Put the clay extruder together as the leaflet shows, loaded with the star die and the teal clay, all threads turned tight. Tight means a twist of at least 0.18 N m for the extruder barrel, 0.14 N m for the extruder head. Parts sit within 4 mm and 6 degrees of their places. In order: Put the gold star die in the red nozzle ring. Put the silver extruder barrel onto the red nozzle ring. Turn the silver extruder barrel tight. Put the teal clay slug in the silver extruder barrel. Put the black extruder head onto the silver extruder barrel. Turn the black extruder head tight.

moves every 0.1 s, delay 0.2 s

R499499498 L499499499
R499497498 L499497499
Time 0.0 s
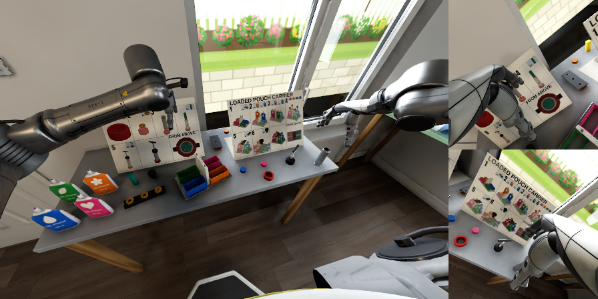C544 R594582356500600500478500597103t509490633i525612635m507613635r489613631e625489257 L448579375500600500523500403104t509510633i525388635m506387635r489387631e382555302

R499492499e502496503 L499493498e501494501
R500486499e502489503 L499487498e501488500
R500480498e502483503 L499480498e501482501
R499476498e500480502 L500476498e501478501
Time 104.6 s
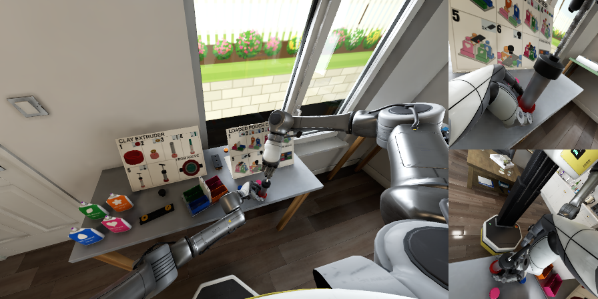C544 R549636353501600500462501408018t515527634i516574635m507547580r489544571e611555326 L548683354582557498497500400026t513481634i516425635m507452568r489453560e447638266

R498487499500454500500t500499500 Lt497480496
R499491499500451499500 Lt497479496
R500496498500450499500 Lt497479495
R499498498500450499500 Lt497479495
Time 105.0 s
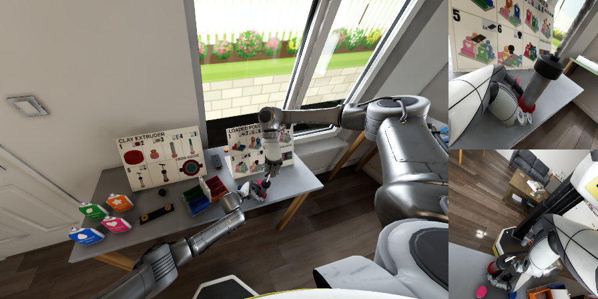C544 R549631353499600500516501401022t514524634i516577635m507547580r489544571e605553330 L548683354582557498497500400026t513481634i516425635m507452568r489453560e448638266

R499499499500451498500 Lt497480496
R499499499500451498500e484485508 Lt497480496
R499498499500450499500e483475507 Lt496480496
R499497499501450499500 Lt496480496
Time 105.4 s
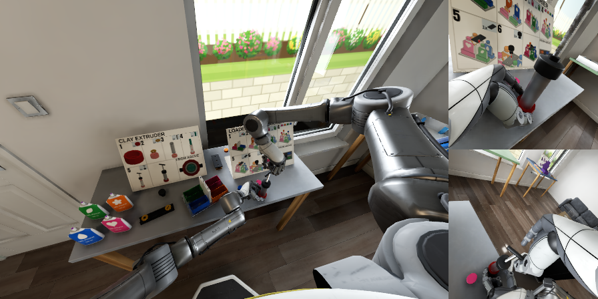C544 R549631353500600500578500437022t514524634i516577635m507547580r489544571e597549335 L548683354582557498497500400026t513481634i516425635m507452568r489453560e448638266

R499497498501450499500e495479500 Lt497480496
R500499498500451499500 Lt496480496
R500499499500451499500 Lt496480496
R500499498500451499500 Lt496480496
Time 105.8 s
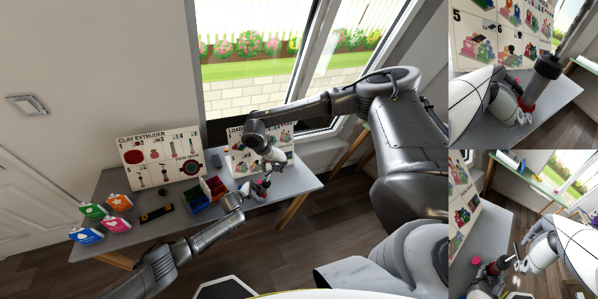C544 R549630353500600500600500507022t514524634i516577635m507547580r489544571e594539336 L548683354582557498497500400026t513481634i516425635m507452568r489453560e448638266

R499498498500451500500t500502500i500498500 Lt496480496
R499498498500451500500 Lt496480496
R499499498501453500500t501509498i501491498m500500498r500500499 Lt496480496
R500503498501461500500t500501500i500498500m499500500r500500501 Lt496480496
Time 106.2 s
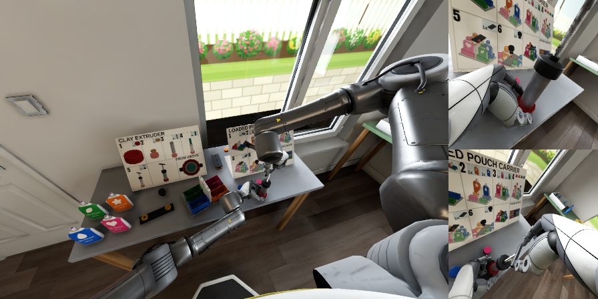C544 R549630354500600499569500573020t514525634i516577635m507547580r489544571e600533332 L548683354582557498497500400026t513481634i516425635m507452568r489453560e448638266

R500507498500472501500t500502500i500497500m500500501r500500501 Lt496480496
R499511499500488501500t500509498i501490498m500500499r500500498 Lt496480496
R499511499501502501500t500499500i500501500m500500501r500500499 Lt496480496
R499507499501515501500t499497501i499504501r500500501 Lt496480496
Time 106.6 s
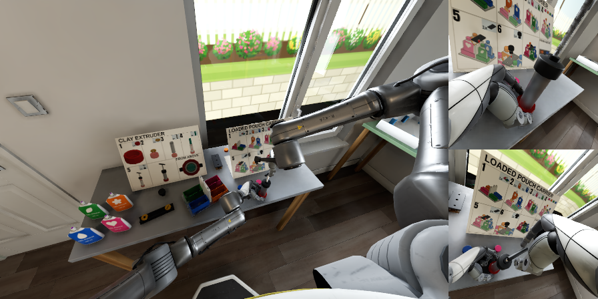C544 R549633354501600500524500597015t515528634i517572635m507547580r489543572e611529324 L548683355582557498497500400026t513481634i516425635m507452568r489453560e447638267

R499503499500526500500t499494502m500500501r500500501 Lt496480496
R499500499500538500500r500500501 Lt496480496
R499500499500547500500 Lt496480496
R499500499500550500500t500501500e473517519 Lt496480496
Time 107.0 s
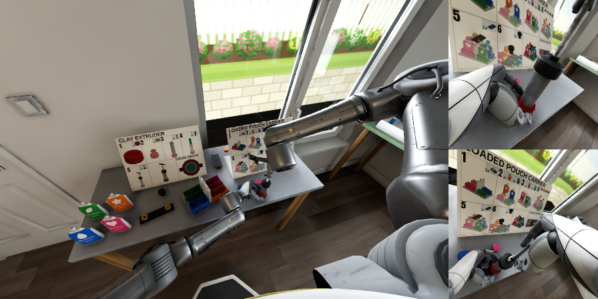C544 R549636354500600500550500587017t515527634i517574636m507547580r489544571e607534328 L548683355582557498497500400026t513481634i516425635m507452568r489453560e447638267

R499500498500551499500 Lt496480496
R499499498500551499500 Lt496480496
R499499499499550500500t500502499i499500499 Lt496480496
R499499499499550500500 Lt496480496
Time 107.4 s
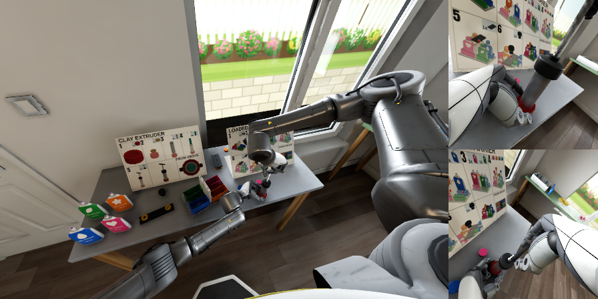C544 R549636354500600501592500539017t515526635i516574636m507547580r489543572e597541335 L548683354582557498497500400026t513481634i516425635m507452568r489453560e448638266

R499499499500551500500 Lt496480496
R499499498500550500500e501515500 Lt496480496
R500499498500550500500t500504500i500497500r500500499 Lt496480496
R500499499500550501500t500508499i501492499m500500497r500500497 Lt496480496
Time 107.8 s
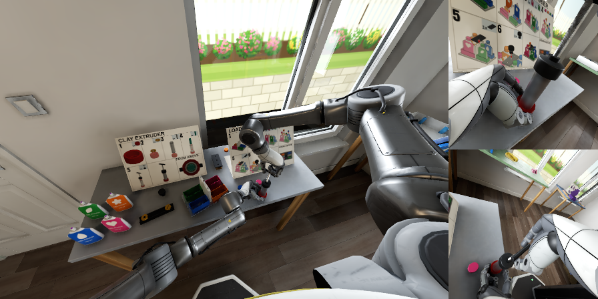C544 R549636353500600501594500465017t515527634i516574635m507547580r489543572e594549337 L548683354582557498497500400026t513481634i516425635m507452568r489453560e448638266

R500499499500550501500t501514497i502487497 Lt496480496
R500499499500550501500t501511497m500500496r500500497 Lt496480496
R500499499500548501500t500506499i501494499m500500497r500500497 Lt496480496
R499498499500540501500t499500500i500500501m500500497r500500497 Lt496480496
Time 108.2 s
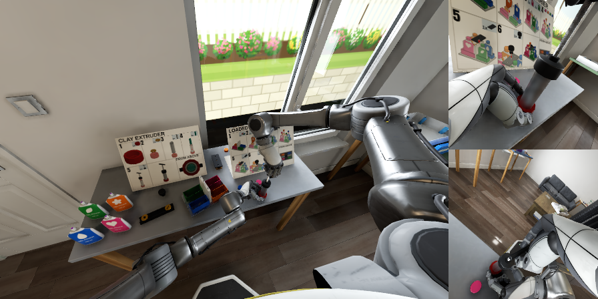C544 R549636353501600500545500411009t516533634i517569635m507547578r489544569e599555334 L548683354582557498497500400026t513481634i516425635m507452568r489453560e448638266

R499498499501530501500t499499501i499502501m500500497r500500497 Lt496480496
R500499499501516501500t499499500r500501498 Lt496480496
Ri499502500r500501500 Lt496480496
R499499499500501500500t500499500m500500501r500501501 Lt496480496
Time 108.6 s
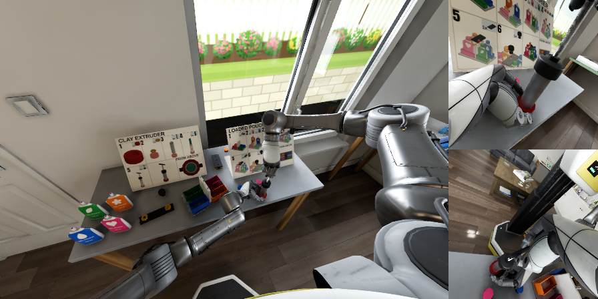C544 R549636353501600500484500401007t516534634i517567635m507547573r489544565e607557328 L548683354582557498497500400026t513481634i516425635m507452568r489453560e447638266

Ri500502500m500500503r500500502 Lt496480496
Rr500499503 Lt496480496
R500498498500504500500t500499500m500500503 Lt496480496
R500499498500519500500r500500502e509498494 Lt496480496
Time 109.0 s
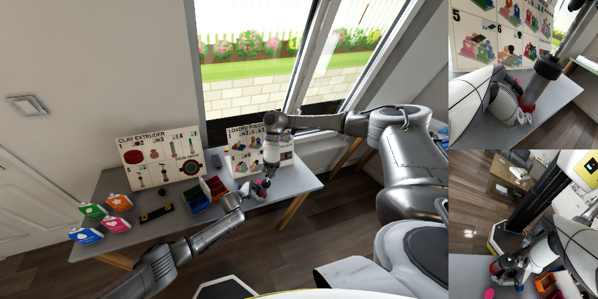C544 R549636353500600500482500402009t516532634i517569635m507547574r489545566e609558328 L548683354582557498497500400026t513481634i516425635m507452568r489453560e448638266

R499499499501529500500m500500502 Lt496480496
R500498499501521501500r500500501 Lt496480496
R500498498500508501500t500498500i499502500m500500502r500500501 Lt496480496
Lt496480496
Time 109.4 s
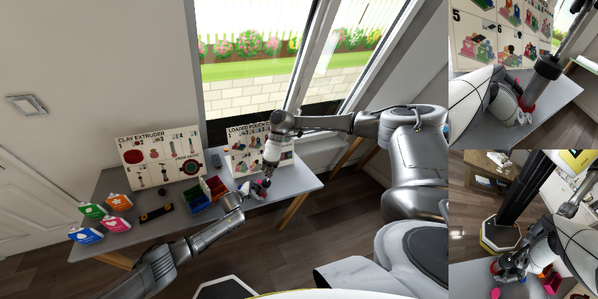C544 R549636353501600500456501410012t515530634i517571635m507547577r489544569e613556325 L548682354582557498497500400026t513481634i517425636m507452568r489453560e447638266

Rr500500501 Lt496480496
Lt496480496
Lt496480496
R499499498500508500500 Lt496480496
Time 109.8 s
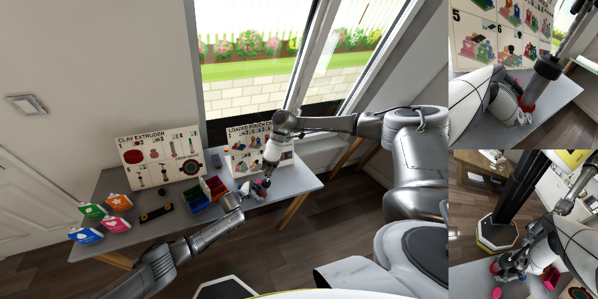C544 R549636353500600500454500411015t515528634i517572635m507547579r489544570e614556324 L548682354582557497497500400026t513481634i517425636m507452568r489453560e447638267

R499499499500520500500t500501500m500500499 Lt496480496
R499498499501519500500t500502500i500499500r500500499 Lt496480496
R500498498501510500500t500503500m500500498r500500498 Lt496480496
Ri499498500 Lt496480496
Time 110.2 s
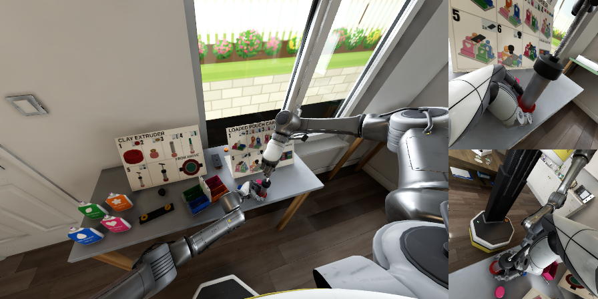C544 R549636354501600500439500421015t515528634i517572635m507547578r489544570e616556322 L548682354582557497497500400026t513481634i517425636m507452568r489453560e447638267

R499499499i499499500 Lt496480496
Rt500502500i499500500 Lt496480496
R499499499500503501500 Lt496480496
R500499499500507501500r500500501 Lt496480496
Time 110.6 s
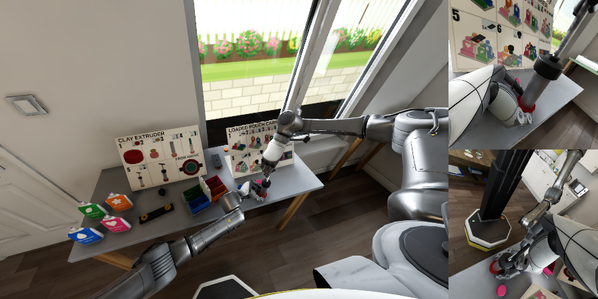C544 R549636353501600500435501424015t515528634i517572635m507547577r489544568e618555320 L548682354582557497497500400026t513481634i517425636m507452568r489453560e447638267

R500499498500507500500t500501499i499501500m500500501 Lt496480496
Lt496480496
Rr500500501 Lt496480496
Lt496480496
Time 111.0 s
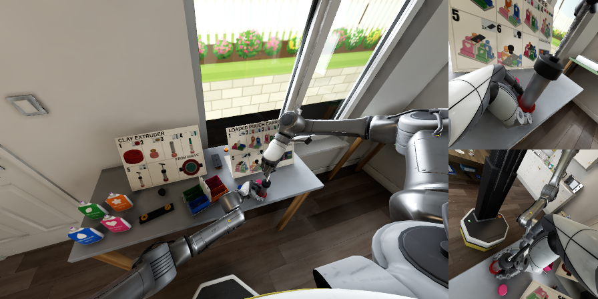C544 R549636353500600500431500428016t515527634i517572635m507547577r489544569e619555319 L548682354582557497497500400026t513481634i517425636m507452568r489453560e447638267

R499498499m500500501 Lt496480496
R499498499500496500500t500499500i499503500 Lt496480496
R499497499500490500500t499493500i499510500m499501502r500500501 Lt496480496
R499492499500490500500t498486500i499516500 Lt496480496
R499486498500494499500t498485500i500516500r500500502 Lt496481496
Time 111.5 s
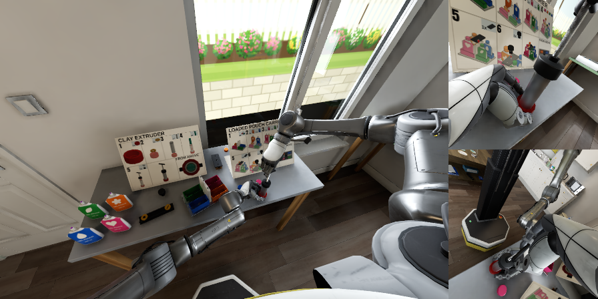C544 R549636354500600500432500426016t515527634i517572635m507546578r489544570e619555319 L548682354582557497497500400026t513481634i517425636m507452568r489453560e447638267

R500476495500497499500i500510500m500500501 Lt498491498i502509498
R500463491i500504500 Lt500501500i501500500
R500454485 Li500499500
R500453478
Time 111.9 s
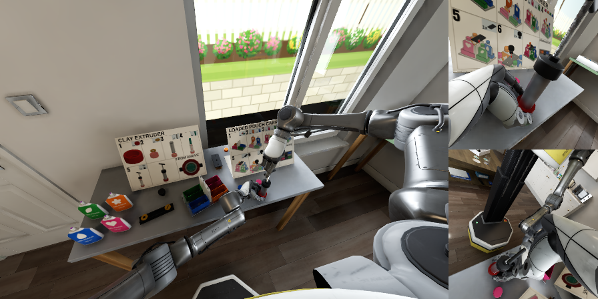C544 R549628352500600500441500419041t512511634i516591635m506547580r489544572e618553320 L548682354582557498497500400027t513481634i517425636m507452568r489453560e447638266

R500462478 Lt500501500i500499500
R499474484 Li500499500
R499486491 Lt499504500i500495500m500500501r500501501
Lt499507500i500488500m500501506r500502505
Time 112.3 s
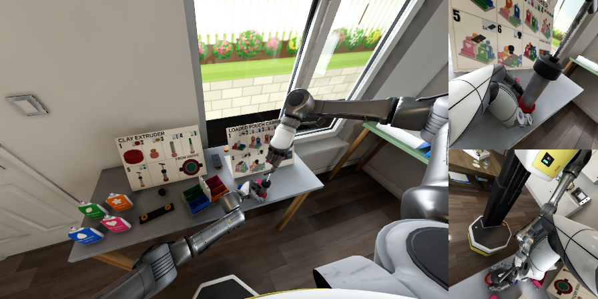C544 R549611346501600501441501419042t512510634i516591635m506547580r489544572e623543315 L548682354582557498497500400029t513483634i517423636m507452568r489453560e447638267

L495496499t499509500i500487500r500503507
L489492499t499505500m500500506r500503507e486496506
L481487499i500497500m500500506r500501506
R499499498 L475482499t500499500m500500506
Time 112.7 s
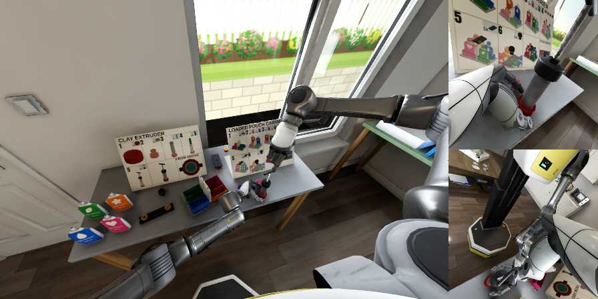C544 R549608344500600500441500419042t512510634i516591635m506547580r489544572e624542313 L547682354582557498497500400041t512489634i517412636m507453572r489455565e446638267

L473477498500497500500t500498500
L477474496500492500500m500500502r500500501
L480473496500492500500
L483474499500498500500e478496505
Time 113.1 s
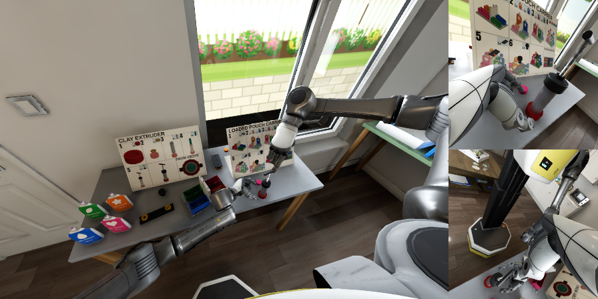C544 R550609344501600500441500419042t512510634i516591635m506547580r489544572e624542313 L537674354582557501501500400043t512490634i517409636m507453579r489456571e435638267

L486478502500505499500
L487483504500508499500
L490488503500507500500
hold
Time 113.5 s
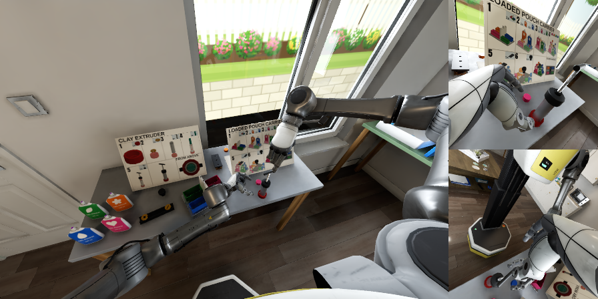C544 R550609344500600500441500419042t512510634i516591635m506547580r489544572e624542314 L531664355582557503503500400043t512490634i517409636m507453580r489457571e425638267

hold
hold
hold
hold
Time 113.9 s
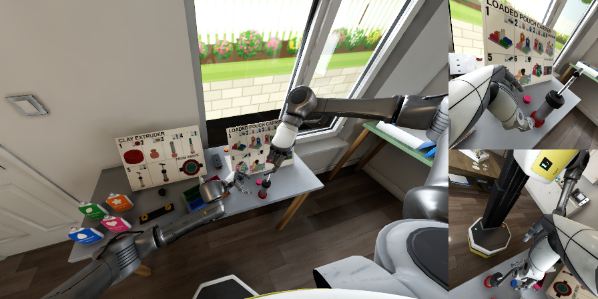C544 R550609344500600500441500419042t512510634i516591635m506547580r489544572e624542313 L529661355582557498497500400043t512490634i517409636m507453580r489456571e420633272

hold
R498499499 L499499500
hold
L500499499
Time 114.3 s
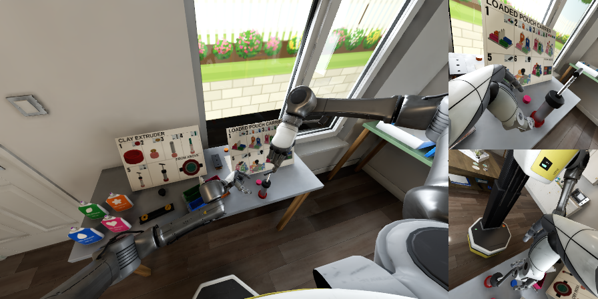C544 R550609344501600500441500419042t512510634i516591635m506547580r489544572e624542313 L529662355582557498497500400043t512490634i517409636m507453580r489456571e420633272

hold
hold
hold
hold
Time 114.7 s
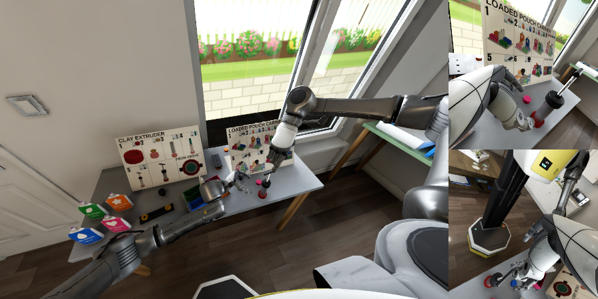C544 R549609344500600500441500419042t512510634i516591635m506547580r489544572e624542314 L529662355582557498497500400043t512490634i517409636m507453580r489457571e420633272

hold
hold
hold
hold
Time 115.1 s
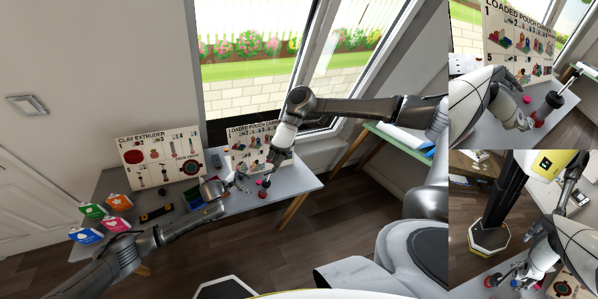C544 R549609344500600500441500419042t512510634i516591635m506547580r489544572e624542314 L529662355582557498497500400043t512490634i517409636m507453580r489457571e420633272

done
